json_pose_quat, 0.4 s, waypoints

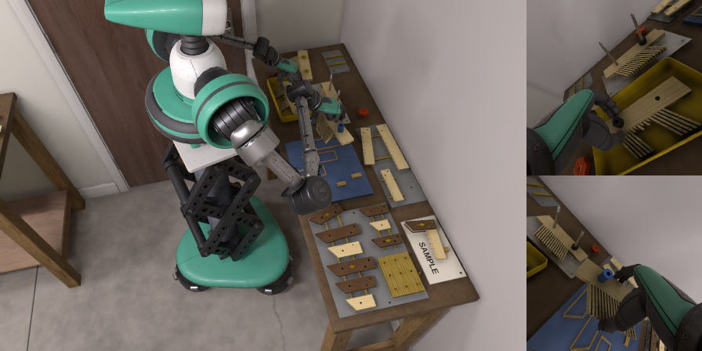R 380 -124 995, 4 -5 -100, 100 -5 4, 83, tips 15 -2 124, 24 95 125, 6 96 125, -10 43 56, -22 42 51. L 416 209 883, -1 -1 -100, -97 25 0, 33, tips 15 -23 124, 24 -71 125, 6 -71 125, -10 -40 66, -22 -39 60. Base. Camera -215 -915 2033, 23 54 -81, 89 -45 -4
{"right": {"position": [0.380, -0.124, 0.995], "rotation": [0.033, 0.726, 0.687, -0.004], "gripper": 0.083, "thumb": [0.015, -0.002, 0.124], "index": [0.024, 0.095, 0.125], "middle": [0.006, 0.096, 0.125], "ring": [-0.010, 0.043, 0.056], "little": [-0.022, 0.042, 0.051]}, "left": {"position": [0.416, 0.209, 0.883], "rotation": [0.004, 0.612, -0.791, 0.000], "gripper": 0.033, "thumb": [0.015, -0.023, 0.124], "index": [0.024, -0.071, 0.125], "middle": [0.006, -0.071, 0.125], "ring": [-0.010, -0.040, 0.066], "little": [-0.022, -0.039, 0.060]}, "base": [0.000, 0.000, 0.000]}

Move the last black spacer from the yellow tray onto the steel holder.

{"right": {"position": [0.379, -0.124, 0.996], "rotation": [0.033, 0.729, 0.684, -0.002], "gripper": 0.068, "thumb": [0.016, 0.028, 0.124], "index": [0.023, 0.078, 0.126], "middle": [0.005, 0.081, 0.124], "little": [-0.021, 0.042, 0.051]}, "left": {"position": [0.416, 0.209, 0.882], "gripper": 0.029, "thumb": [0.015, -0.027, 0.124], "index": [0.024, -0.068, 0.125], "middle": [0.006, -0.066, 0.125], "ring": [-0.010, -0.041, 0.066], "little": [-0.021, -0.039, 0.060]}}
